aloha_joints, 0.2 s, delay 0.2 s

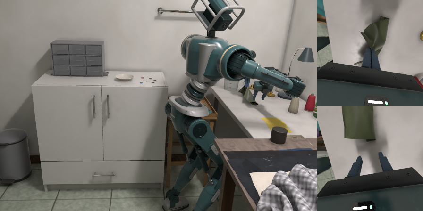R joints 68 30 -82 107 69 -69 4, 426 1 833, 13 38 -92, 95 -31 0, 48. L joints 84 43 -91 103 -96 84 -48, 462 177 864, 3 -1 -100, 95 -30 3, 2. Torso joints 347. Base. Camera -842 -1400 1416, 36 87 -35, 93 -37 4
[1.466, 0.756, -1.594, 1.792, -1.682, 1.474, -0.837, 0.02, 1.180, 0.516, -1.437, 1.874, 1.197, -1.197, 0.075, 0.44, 0.347, 0.000, 0.000, 0.000]

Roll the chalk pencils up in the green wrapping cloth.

[1.508, 0.670, -1.606, 1.649, -1.675, 1.436, -0.892, 0.00, 1.213, 0.481, -1.447, 1.852, 1.226, -1.270, 0.085, 0.31, 0.345, 0.000, 0.000, 0.000]
